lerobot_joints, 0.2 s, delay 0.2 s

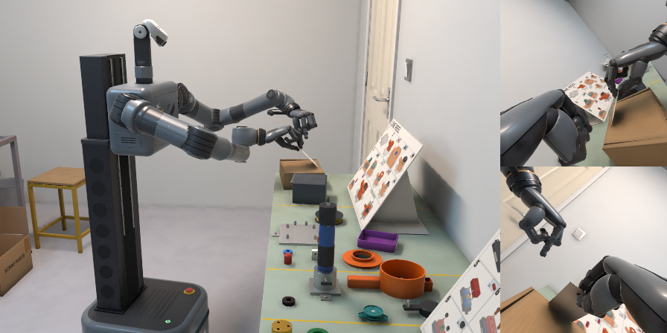R joints 71 31 -89 101 -21 -69 104, 603 135 141, 73 21 -65, 61 23 76, 0, tips 16 40 123, 24 53 124, 6 53 123, -14 42 56. L joints 15 58 1 108 95 -51 -30, 620 274 155, 37 -38 -85, -59 61 -53, 0, tips 24 -42 83, 23 -46 124, 6 -43 75, -13 -40 67. Torso joints 540. Base. Camera 867 -1695 582, -23 93 -27, 97 24 0
{"right_j1.pos": 70.9, "right_j2.pos": 31.0, "right_j3.pos": -89.0, "right_j4.pos": 101.2, "right_j5.pos": -20.8, "right_j6.pos": -69.2, "right_j7.pos": 104.4, "right_grip.pos": 0, "right_thumb_x.pos": 16.3, "right_thumb_y.pos": 39.9, "right_thumb_z.pos": 122.6, "right_index_x.pos": 24.0, "right_index_y.pos": 53.1, "right_index_z.pos": 123.9, "right_middle_x.pos": 5.6, "right_middle_y.pos": 52.7, "right_middle_z.pos": 123.3, "right_ring_x.pos": -13.5, "right_ring_y.pos": 42.5, "right_ring_z.pos": 56.5, "left_j1.pos": 15.4, "left_j2.pos": 58.0, "left_j3.pos": 0.8, "left_j4.pos": 107.7, "left_j5.pos": 94.7, "left_j6.pos": -51.0, "left_j7.pos": -30.0, "left_grip.pos": 0, "left_thumb_x.pos": 23.8, "left_thumb_y.pos": -42.3, "left_thumb_z.pos": 82.6, "left_index_x.pos": 23.4, "left_index_y.pos": -46.4, "left_index_z.pos": 123.5, "left_middle_x.pos": 5.6, "left_middle_y.pos": -43.5, "left_middle_z.pos": 75.0, "left_ring_x.pos": -13.1, "left_ring_y.pos": -40.0, "left_ring_z.pos": 66.8, "t1.pos": 540.1, "forward.pos": 0.0, "left.pos": 0.0, "turn_left.pos": 0.0}

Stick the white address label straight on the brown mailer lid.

{"right_j1.pos": 69.4, "right_j2.pos": 31.2, "right_j3.pos": -89.3, "right_j4.pos": 103.1, "right_j5.pos": -19.7, "right_j6.pos": -70.0, "right_j7.pos": 103.3, "right_grip.pos": 0, "right_thumb_x.pos": 15.9, "right_thumb_y.pos": 45.9, "right_thumb_z.pos": 120.6, "right_index_x.pos": 24.1, "right_index_y.pos": 49.3, "right_index_z.pos": 122.5, "right_middle_x.pos": 5.6, "right_middle_y.pos": 49.7, "right_middle_z.pos": 121.6, "right_ring_x.pos": -13.3, "right_ring_y.pos": 41.7, "right_ring_z.pos": 56.9, "left_j1.pos": 17.4, "left_j2.pos": 52.1, "left_j3.pos": -7.1, "left_j4.pos": 108.6, "left_j5.pos": 88.0, "left_j6.pos": -44.7, "left_j7.pos": -28.9, "left_grip.pos": 0, "left_thumb_x.pos": 24.0, "left_thumb_y.pos": -44.1, "left_thumb_z.pos": 81.3, "left_index_x.pos": 23.1, "left_index_y.pos": -47.6, "left_index_z.pos": 123.7, "left_middle_x.pos": 5.6, "left_middle_y.pos": -44.2, "left_middle_z.pos": 75.4, "left_ring_x.pos": -12.9, "left_ring_y.pos": -40.0, "left_ring_z.pos": 67.3, "t1.pos": 540.1, "forward.pos": 0.0, "left.pos": 0.0, "turn_left.pos": 0.0}
